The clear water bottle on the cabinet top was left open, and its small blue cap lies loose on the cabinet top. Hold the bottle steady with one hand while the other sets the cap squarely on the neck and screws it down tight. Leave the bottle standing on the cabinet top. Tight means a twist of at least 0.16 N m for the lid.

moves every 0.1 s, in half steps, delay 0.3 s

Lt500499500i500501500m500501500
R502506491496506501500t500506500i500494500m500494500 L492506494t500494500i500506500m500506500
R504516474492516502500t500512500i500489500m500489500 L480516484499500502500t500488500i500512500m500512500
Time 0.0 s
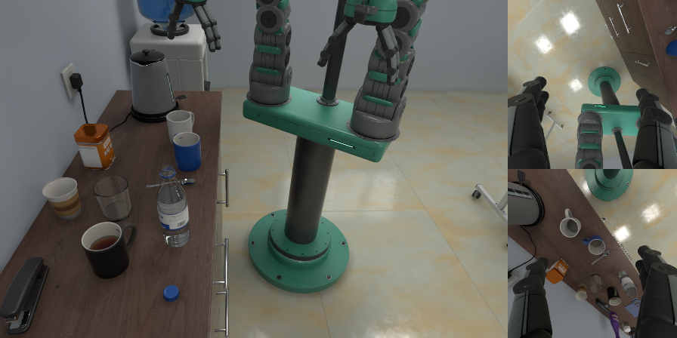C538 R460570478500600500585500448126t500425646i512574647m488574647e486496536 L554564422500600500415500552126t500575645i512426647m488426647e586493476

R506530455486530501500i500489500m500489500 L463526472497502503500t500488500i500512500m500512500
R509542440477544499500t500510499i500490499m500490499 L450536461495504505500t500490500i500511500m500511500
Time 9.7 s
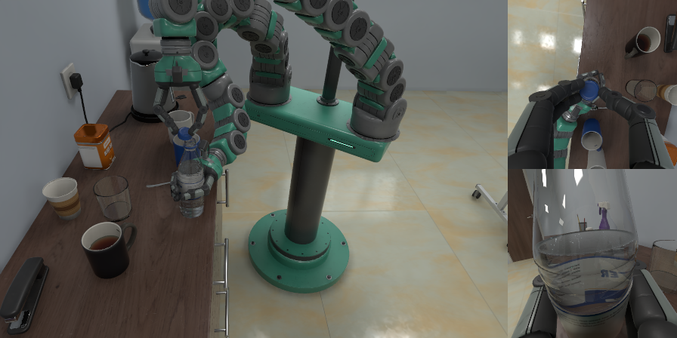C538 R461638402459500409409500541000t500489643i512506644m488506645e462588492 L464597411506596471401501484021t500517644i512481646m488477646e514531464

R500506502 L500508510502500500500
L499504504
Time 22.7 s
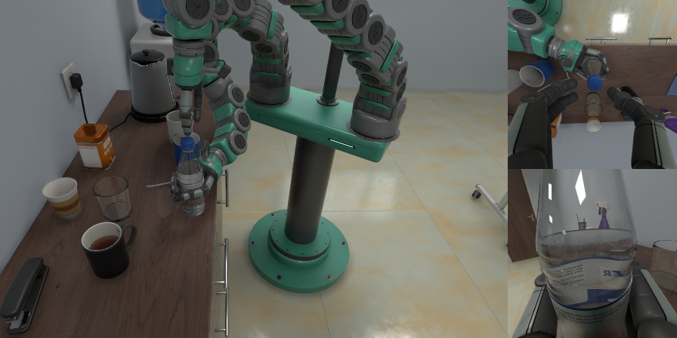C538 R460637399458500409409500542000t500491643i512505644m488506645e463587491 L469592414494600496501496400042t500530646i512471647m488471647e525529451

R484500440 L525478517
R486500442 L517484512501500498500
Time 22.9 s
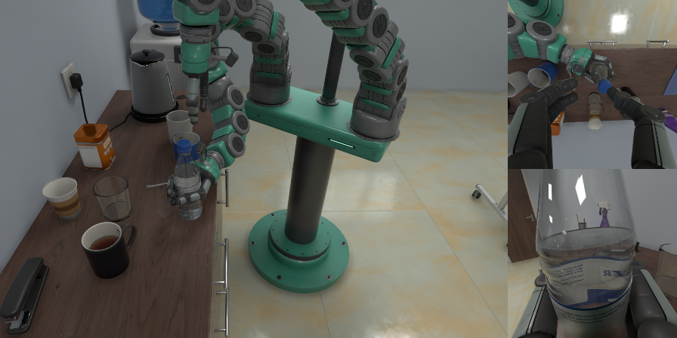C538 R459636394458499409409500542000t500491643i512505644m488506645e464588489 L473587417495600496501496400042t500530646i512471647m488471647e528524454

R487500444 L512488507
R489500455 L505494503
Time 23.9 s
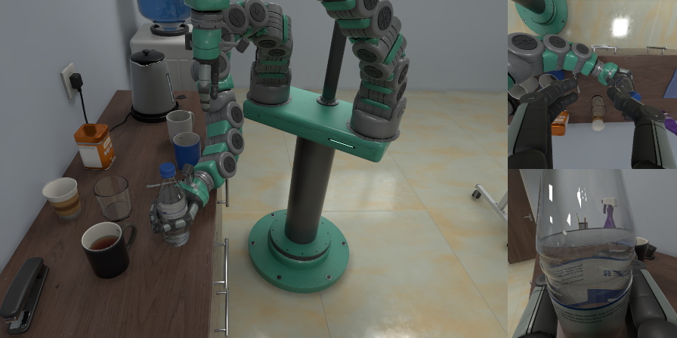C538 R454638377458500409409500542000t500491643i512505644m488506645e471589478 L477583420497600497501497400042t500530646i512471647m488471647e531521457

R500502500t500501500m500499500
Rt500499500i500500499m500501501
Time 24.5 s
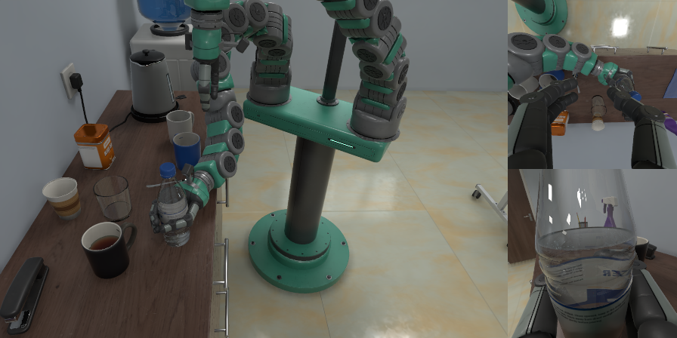C538 R455638377458500409409500542001t500489644i512506644m488507645e471589478 L477583420497600497501497400042t500530646i512471647m488471647e531521457

Rt500486501i500516502m500516501
Rt500478501i500525501m500523501
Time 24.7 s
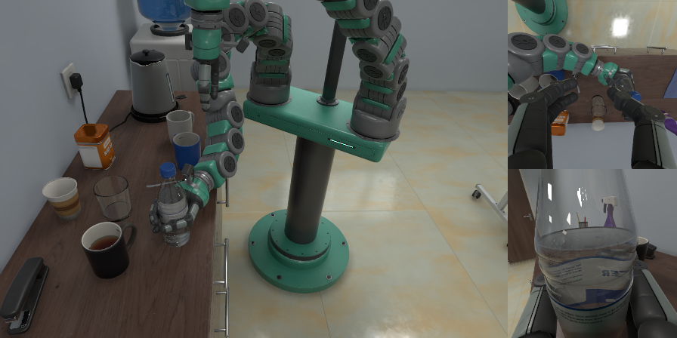C538 R455638377458500409409500542003t500488644i512508644m488508645e471589478 L477583420497600497501497400042t500530646i512471647m488471647e531521457

Rt500478501i500523501m500522501
Rt500481500i500520500m500520500
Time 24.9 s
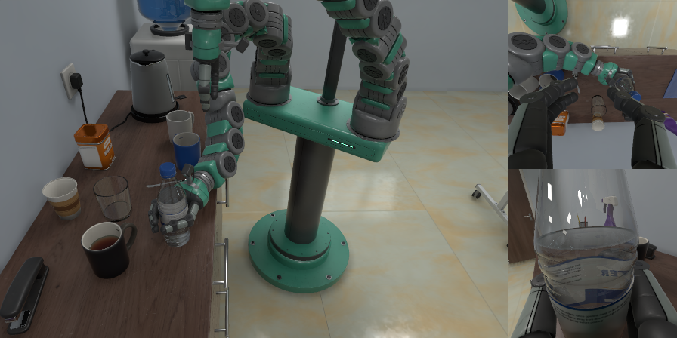C538 R455638377458500409409500542014t500483644i512514645m488515646e471589478 L477583420497600497501497400042t500530646i512471647m488471647e531521457

Rt500483500i500517500m500518500
Rt500483500i500518500m500518500
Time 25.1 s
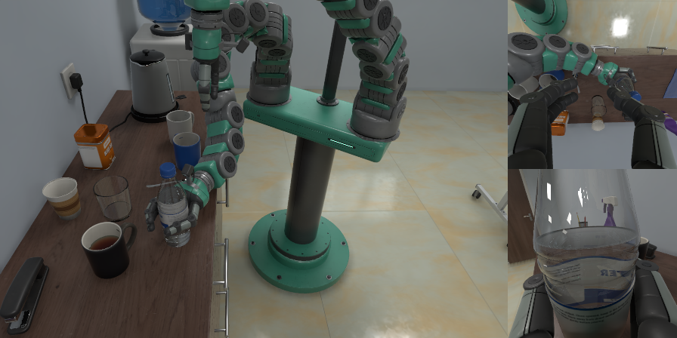C538 R455638377458500409409500542044t500468645i512529646m488529647e471589478 L477583420497600497501497400042t500530646i512471647m488471647e531521457

Rt500482500i500519500m500519500
Rt500488500
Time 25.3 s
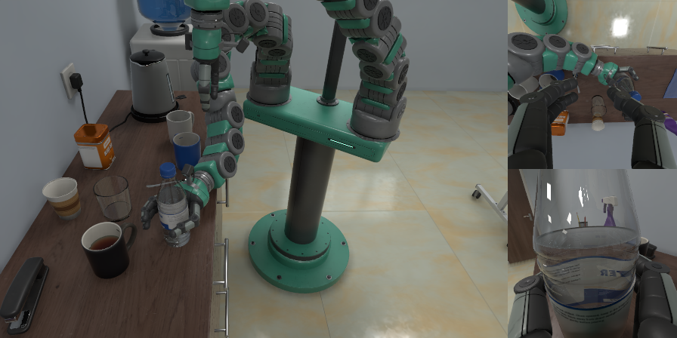C538 R455638377458500409409500542064t500458645i512539646m488539647e471589478 L477583420497600497501497400042t500530646i512471647m488471647e531521457

hold
hold
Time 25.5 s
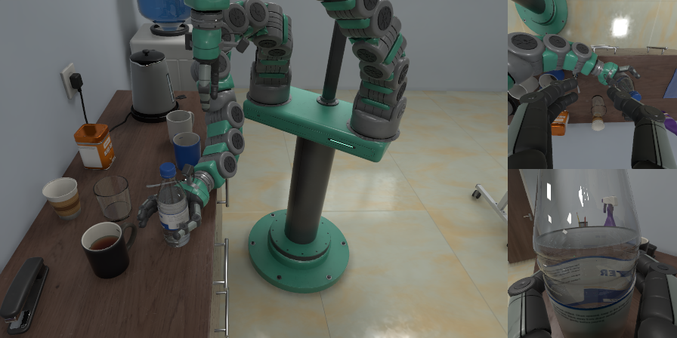C538 R455638377458500409409500542080t500450645i512547647m488547647e471589478 L477583420497600497501497400042t500530646i512471647m488471647e531521457

hold
hold
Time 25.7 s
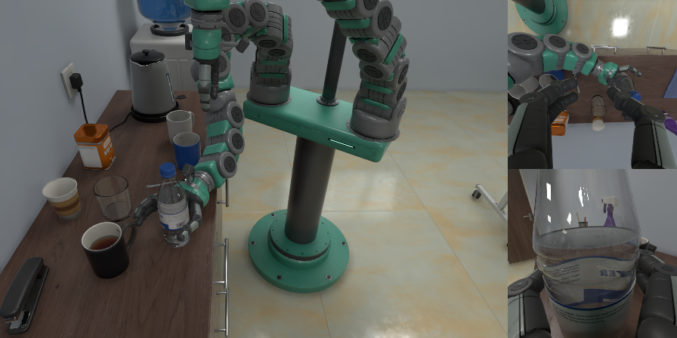C538 R455638377458500409409500542099t500442645i512557646m488557647e471589478 L477583420497600497501497400042t500530646i512471647m488471647e531521457

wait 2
R503500505
R505500511
R508500515
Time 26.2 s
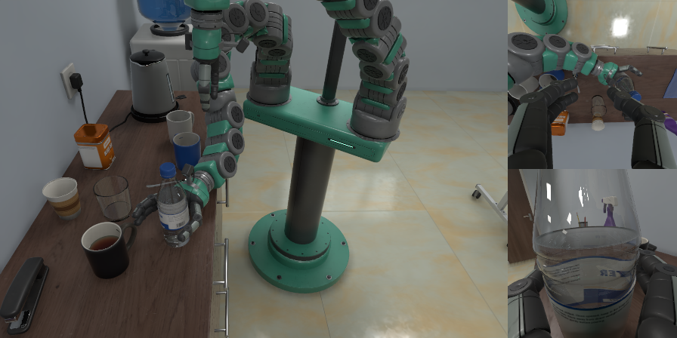C538 R455638377458500409409500542099t500441645i512558646m488558647e471589478 L477583420497600497501497400042t500530646i512471647m488471647e531521457

R506498517
R509498520
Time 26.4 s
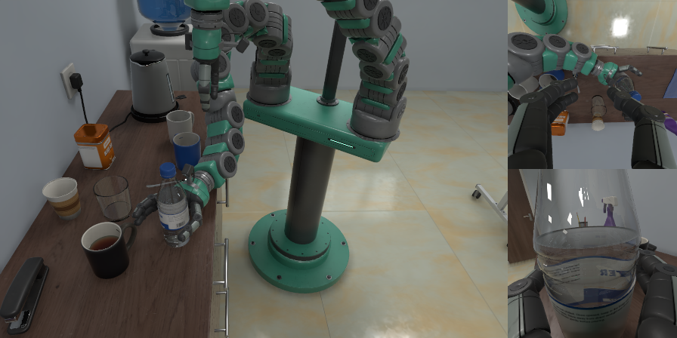C538 R455638377458500409409500542099t500441645i512558646m488558647e471589479 L477583420497600497501497400042t500530646i512471647m488471647e531521457

R512498526
R516500531502500500500
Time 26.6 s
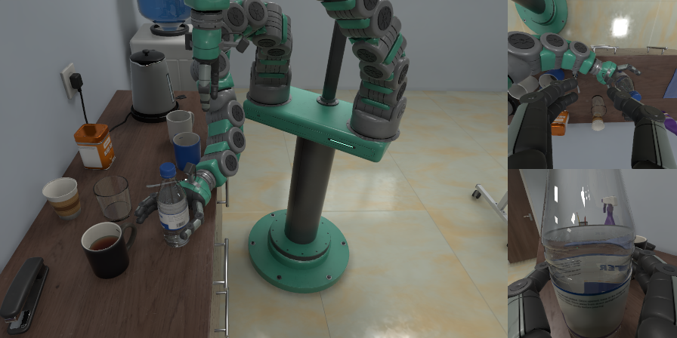C538 R456638379458500409409500542099t500441645i512558646m488558647e470589480 L477583420497600497501497400042t500530646i512471647m488471647e531521457

R517496537504500499500
R522490548511500495500
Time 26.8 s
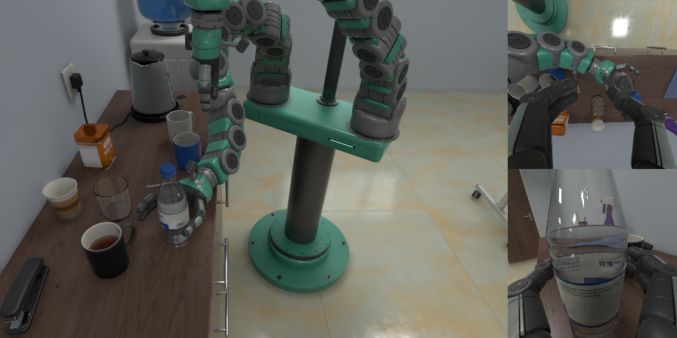C538 R457638381458500409409500542099t500441645i512558646m488558647e469589482 L477583420497600497501497400042t500530646i512471647m488471647e531521457

R529486561519498492500
R530480567528500487500
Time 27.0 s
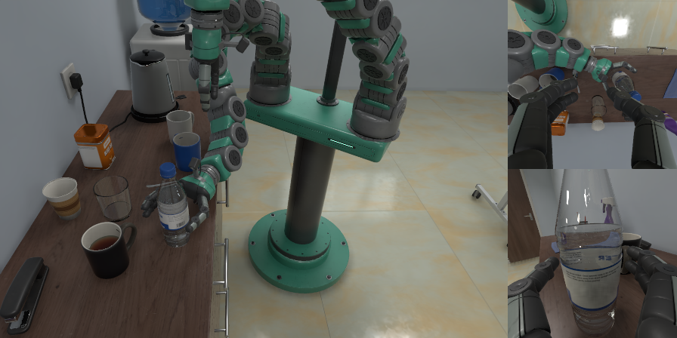C538 R458638385458501409409500542099t500441645i512558646m488558647e468588484 L477583420497600497501497400042t500530646i512471647m488471647e531521457

R531474569531500484500
R529472563533500484500
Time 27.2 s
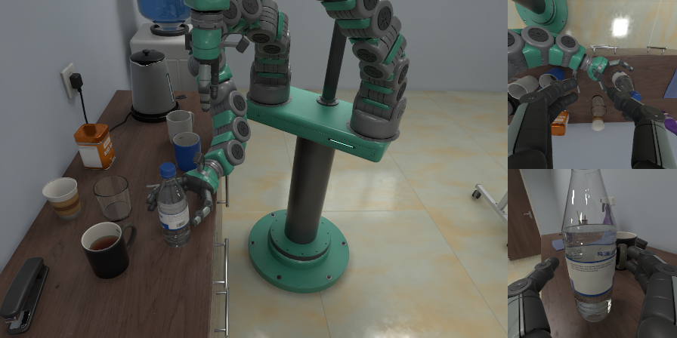C538 R461637390458506409409499542099t500441645i512558646m488558647e466583489 L477583420497600497501497400042t500530646i512471647m488471647e531521457

R527476555531498484500
R520482541524498488500
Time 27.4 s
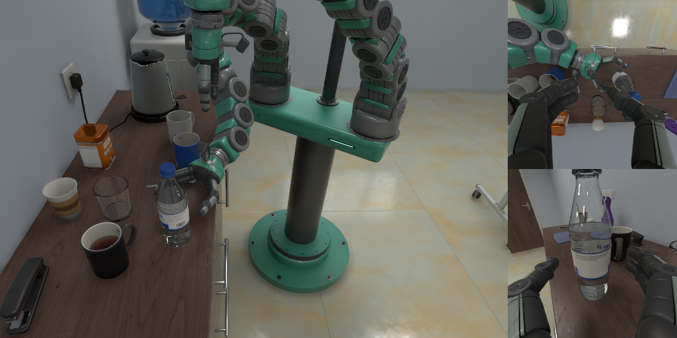C538 R464635398458517411409499542099t500441645i512558646m488558647e466575496 L477583420497600497501497400042t500530646i512471647m488471647e531521456

R512490526515500492500
R507494513507500496500
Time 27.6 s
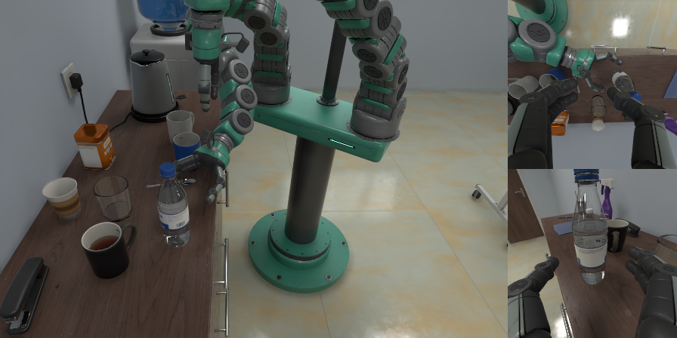C538 R466633403459526413409499542099t500441645i512558646m488558647e466571499 L477583420497600497501497400042t500530646i512471647m488471647e531521456

hold
hold
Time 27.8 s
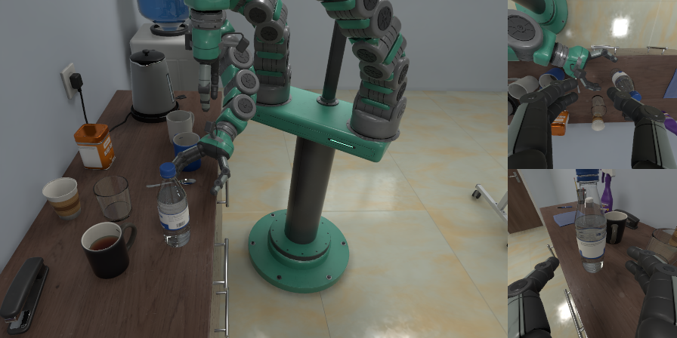C538 R469631408461537416409499542099t500441645i512558646m488558647e468562505 L477583420497600497501497400042t500530646i512471647m488471647e531521457

hold
hold
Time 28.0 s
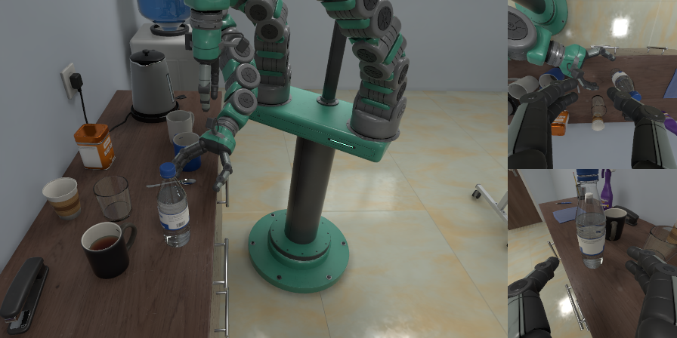C538 R469631409461539416409499542099t500441645i512558646m488558647e468561505 L477583420497600497501497400042t500530646i512471647m488471647e531521457

hold
hold
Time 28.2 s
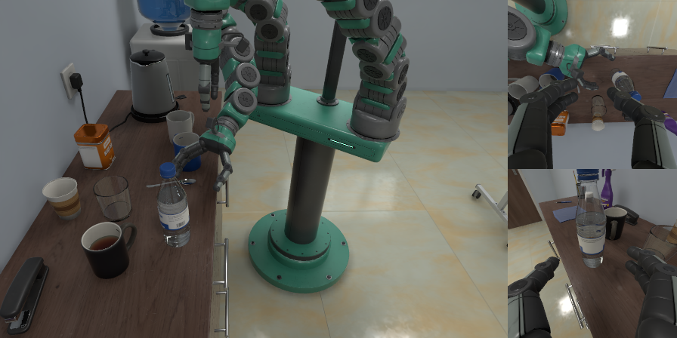C538 R469631409462539416409499542099t500441645i512558646m488558647e468561505 L477583420497600497501497400042t500530646i512471647m488471647e531521457

hold
hold
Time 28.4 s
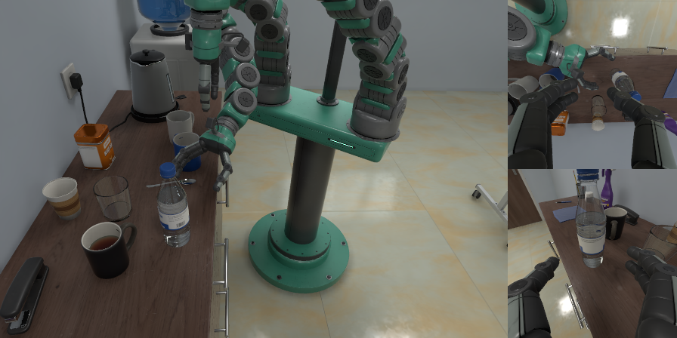C538 R469631409462539416409499542099t500441645i512558646m488558647e468561505 L477583420497600497501497400042t500530646i512471647m488471647e531521457

hold
hold
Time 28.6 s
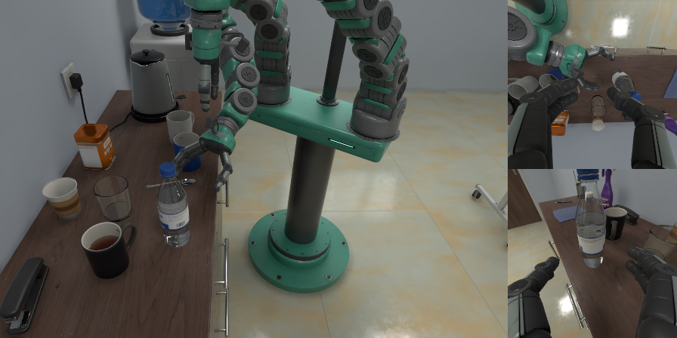C538 R469631409462539416409499542099t500441645i512558646m488558647e468561505 L477583420497600497501497400042t500530646i512471647m488471647e531521457

hold
hold
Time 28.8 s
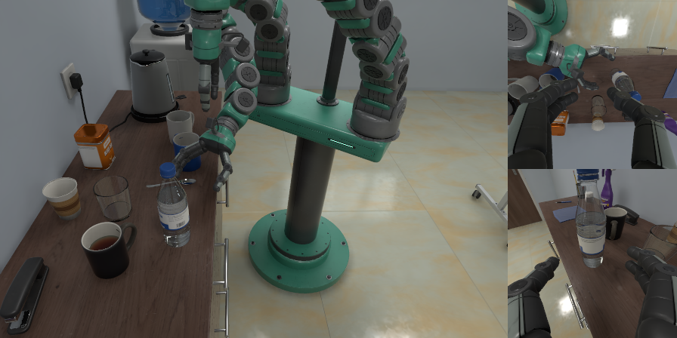C538 R469631409462539416409499542099t500441645i512558646m488558647e468561505 L477583420497600497501497400042t500530646i512471647m488471647e531521457

done
